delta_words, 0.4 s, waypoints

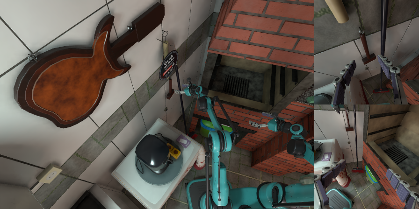R 595 1108 520, -44 63 64, 86 8 50, 116. L 107 1143 811, -49 65 58, 76 0 65, 69. Camera 2293, -6 86 50, 100 7 0

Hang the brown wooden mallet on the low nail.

done
